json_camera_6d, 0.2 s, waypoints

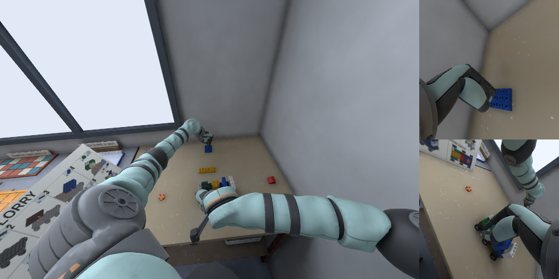R -18 237 477, 5 78 63, -49 -53 70, 0, tips 13 31 105, 14 47 106, 5 36 62. L -3 32 875, 5 78 62, -75 44 -49, 0, tips 18 -37 68, 15 -39 104, 5 -37 62. Base. Head 40 35. Camera 622, -5 -78 -63
{"right": {"position": [-0.018, 0.237, 0.477], "rotation": [-0.872, 0.344, -0.349, -0.487, -0.529, 0.695], "gripper": 0.000, "thumb": [0.013, 0.031, 0.105], "index": [0.014, 0.047, 0.106], "middle": [0.005, 0.036, 0.062]}, "left": {"position": [-0.003, 0.032, 0.875], "rotation": [0.662, 0.436, -0.610, -0.748, 0.444, -0.494], "gripper": 0.000, "thumb": [0.018, -0.037, 0.068], "index": [0.015, -0.039, 0.104], "middle": [0.005, -0.037, 0.062]}, "base": [0.000, 0.000, 0.000], "head": [0.698, 0.612]}

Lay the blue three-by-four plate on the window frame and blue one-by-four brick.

{"right": {"position": [-0.018, 0.237, 0.477], "rotation": [-0.872, 0.344, -0.349, -0.487, -0.528, 0.695], "gripper": 0.000, "thumb": [0.013, 0.030, 0.105], "index": [0.014, 0.047, 0.106], "middle": [0.005, 0.036, 0.062]}, "left": {"position": [-0.005, 0.028, 0.888], "rotation": [0.729, 0.398, -0.557, -0.683, 0.484, -0.548], "gripper": 0.000, "thumb": [0.018, -0.037, 0.068], "index": [0.014, -0.041, 0.105], "middle": [0.005, -0.037, 0.062]}, "base": [0.000, 0.000, 0.000], "head": [0.697, 0.612]}
